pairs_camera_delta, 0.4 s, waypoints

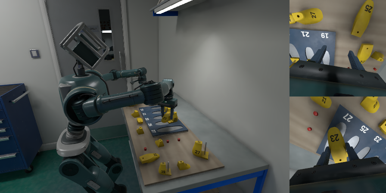R 140 124 997, 3 94 34, -85 -16 51, 48. L -13 1 1321, 4 93 36, -8 -35 93, 70. Base. Camera 579, -4 -94 -35

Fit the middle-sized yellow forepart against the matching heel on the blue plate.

R: position x=-16 y=-65 z=+90 rotation rx=+1.2 ry=+35.0 rz=+13.4 grip=-11 | L: position x=-99 y=+9 z=+63 rotation rx=-0.3 ry=+4.4 rz=+2.1 | base forward=+0 left=+0 turn_left=+0.0
